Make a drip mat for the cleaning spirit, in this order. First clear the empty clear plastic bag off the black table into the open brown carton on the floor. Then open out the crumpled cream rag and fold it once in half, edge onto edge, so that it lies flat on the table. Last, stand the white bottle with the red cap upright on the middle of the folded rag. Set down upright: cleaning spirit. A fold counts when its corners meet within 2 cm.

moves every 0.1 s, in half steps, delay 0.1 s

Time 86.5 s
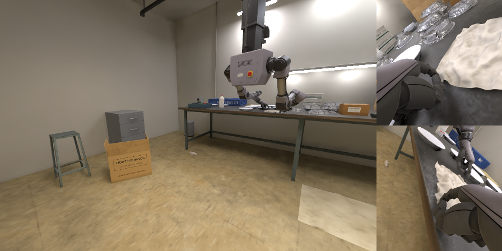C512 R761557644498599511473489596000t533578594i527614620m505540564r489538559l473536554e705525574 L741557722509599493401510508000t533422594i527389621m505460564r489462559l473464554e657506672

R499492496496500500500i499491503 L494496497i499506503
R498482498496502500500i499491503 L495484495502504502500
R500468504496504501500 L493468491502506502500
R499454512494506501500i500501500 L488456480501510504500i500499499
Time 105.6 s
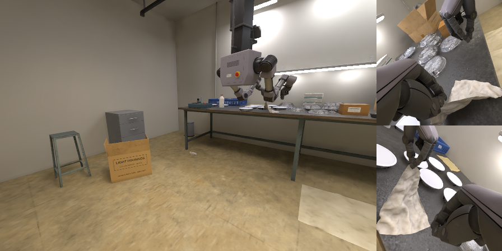C512 R755513657503599513518487598000t515544624i521553626m505549624r488542558l473538554e690508597 L727513697513599498402513517000t516447619i521442626m505458618r488457555l472460551e648508657

R500466498r500500501l500501500 L500466500498500498500
R500480500i500497499r500499502l500500501 L500480500
R500490500r500499502 L498490500
Rl500499501
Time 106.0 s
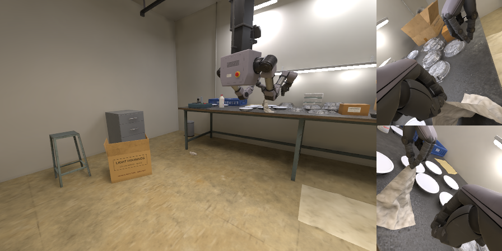C512 R755507657503599513518486597000t515543624i521553626m505549624r488542559l472539553e692506598 L727507697514599497403514517000t516447619i521442626m505458618r488457555l472460551e650506658

hold
hold
Rm500502501
hold
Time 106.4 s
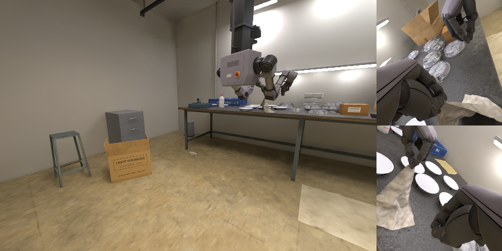C512 R755507657502599513518486597000t515543624i521553626m505549624r488541560l473538554e692506598 L727507697514599497403514517000t516447619i521442626m505458618r488457555l472460551e650506658

Rt501502499i500498500
hold
Ri500498499
hold
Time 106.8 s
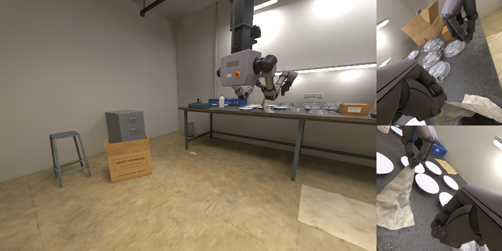C512 R755507657503599513518486597000t516543623i521554627m505549625r488541560l473538554e692506598 L727507697514599497403514517000t516447619i521442626m505458618r488457555l472460551e650506658

Rt500502499
hold
hold
R502502498504502502500t501503498i500501500r500500501l500500501 L502496500
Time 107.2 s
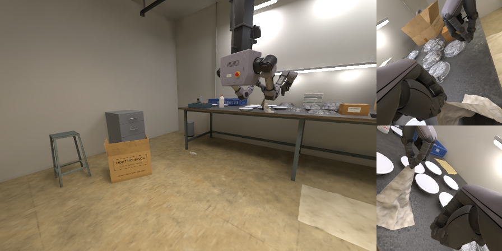C512 R755507657503599513518486597000t515541624i521551626m505550625r488541560l473538554e692506598 L727507697514599497403514517000t516447619i521442626m505458618r488457555l472460551e650506658

R505502495505504505500t501501499i500504501m500501500r500500502l500500502 L504492500498496502500
R509506491509510511500t500495500i501507501m500506501r500499504l500499504 L508484501496494501500
R515508490512514516500i501507501m500505501r500499505l500499504 L510476501496490503500
R520510486516516520500t500493500i501509500m500507500 L512472501493488505500
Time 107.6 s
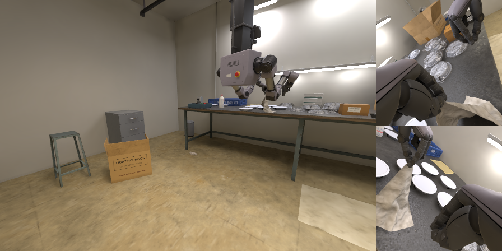C512 R756508656498598518524483596000t515539623i521552626m505554626r489540563l473538557e693507595 L728504697513599496402514514000t516447619i521442626m505458618r488457555l472460551e651505659

R520512482519518523500t500497500i501509501m500502500 L514468502491488505500
R522512483521520525500t500496500i501509500m500504499 L514466502491486505500
R520514484519520525500i500503499m500502500 L514466504493486505500
R520514484519520523500t500495501i500503499m500505500 L514468502491486505500
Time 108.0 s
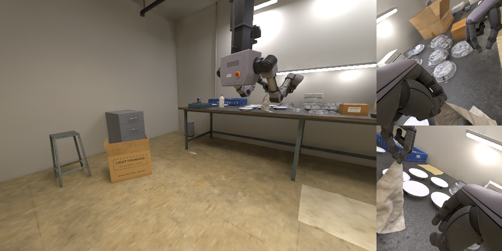C512 R761510653483592534542475587013t515533623i522562627m505559625r489540566l473537559e698512583 L732496697509599490400510502000t515446619i521442626m505458618r488457555l472460551e656498660

R520512486519520523500t500498501i500501499m500503500 L514472502491484505500
R518514488519522525500t500496501i500504500m500505500 L516476502489482505500
R517516490519522525500t500499500i500502500m500502500 L518482502488480502500
R517518492519520523500t500496500i500504500m500505500 L518486504488478502500
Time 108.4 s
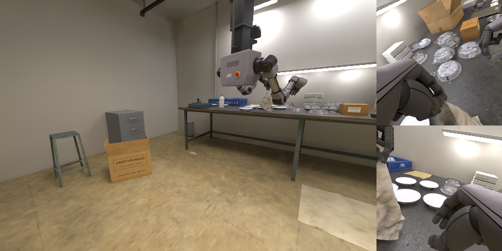C512 R765513651474583550560473575021t515529624i522565626m505564625r489540566l473537559e699516574 L735491697508598483401506488000t515446619i521442626m505458618r488457555l472460551e659493661

R515516494519520523500t500499500i500500499m500501500 L516492504486476502500
R513516494519520523500t501496500i500503500m500504500 L518492504486474502500
R513518494519520523500t501499500i500501500m500501500 L518494504485476504500
R513518496519520525500t500496500i500504500m500504500 L518494504485476504500
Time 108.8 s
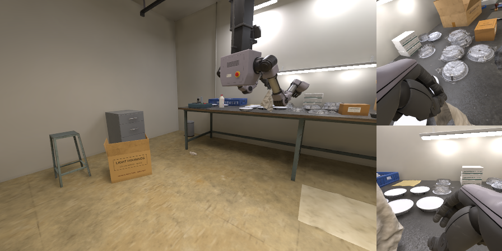C512 R767516650470569565574474562027t515526624i522568626m505568625r489540566l473537559e697519568 L739489698509596474405501470000t515446619i521442626m505458618r488457555l472460551e661490662

R513516496519520525500t500499500i500501500m500501500 L518494504486476502500
R513516496519522523500t500496500i500504500m500504500 L518494504486474502500
R513518494519522523500t500499500i500501500m500501500 L518494504486474502500
R513518496519520523500t500496500i500504500m500504500 L518494504486476502500
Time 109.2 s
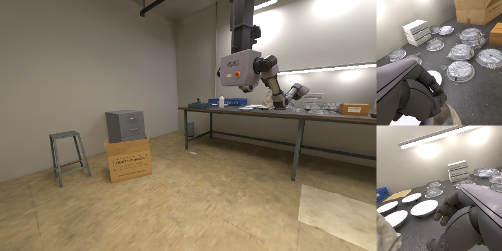C512 R770519649470554579587481546033t515523624i523571625m505571625r489540566l473537559e694522564 L743488698513593466412495453000t515446619i521442626m505458618r488457555l472460551e663487662

R513518496519520525500t500499500i500501500m500501500 L518494504486476502500
R510516497519520523500t500496500i500504500m500504500 L518492502486476502500
R510518497519520523500t500493500i501506500m500506500 L518494502486476502500
R508516497518518520500t500492500i501507500m500507500 L514496502488478502500
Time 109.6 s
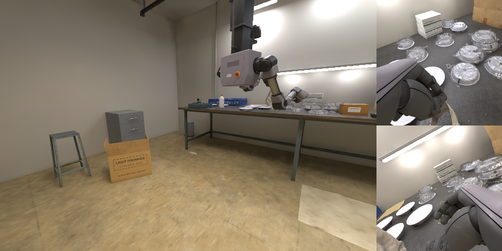C512 R773521649474539588594490532039t515520624i523574626m505574626r489540566l473537559e692523562 L746487699517590459420488441000t515446619i521442626m505458618r488457555l472460551e664485662

R508512497514514518500 L512496503490480503500
R506510499510512513500 L510496501492486501500
R504506500507508509500 L508496501496492501500
L504498500498496502500
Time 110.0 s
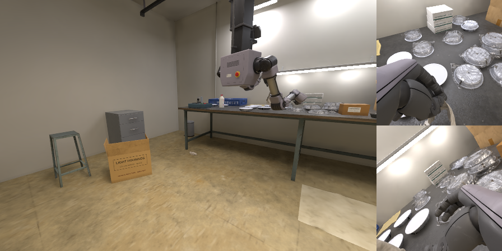C512 R775523649479526594598499522052t515513624i523580625m505580626r489540566l473537559e688525561 L749486699521587455429482432000t515446619i521442626m505458618r488457555l472460551e665482663

hold
L500500500
hold
R500500500
